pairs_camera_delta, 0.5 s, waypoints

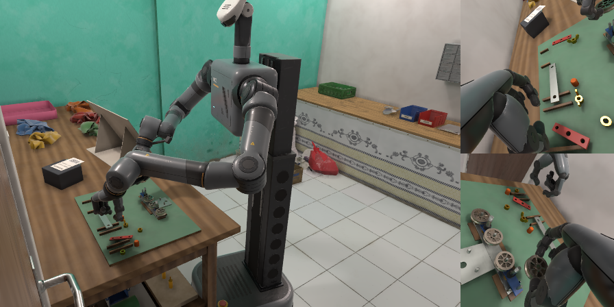R -353 108 1319, -3 92 39, -42 34 -84, 19, tips 16 22 108, 26 70 108, 6 44 64, -13 42 57. L -382 206 1082, -3 92 40, 82 25 -51, 13, tips 18 -26 108, 26 -66 109, 6 -44 75, -13 -40 67. Base. Camera 1511, 3 -92 -40

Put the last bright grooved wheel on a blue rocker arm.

R: position x=-5 y=+34 z=+32 rotation rx=+0.3 ry=+4.5 rz=+2.2 grip=-15 thumb thumb_x=+1 thumb_y=+5 thumb_z=-1 index index_x=+0 index_y=-5 index_z=-2 ring ring_x=+0 ring_y=+0 ring_z=+0 | L: position x=+0 y=+0 z=+1 grip=+1 thumb thumb_x=+0 thumb_y=+1 thumb_z=+0 index index_x=+0 index_y=+0 index_z=+0 middle middle_x=+0 middle_y=+1 middle_z=-1 ring ring_x=+0 ring_y=+0 ring_z=+0
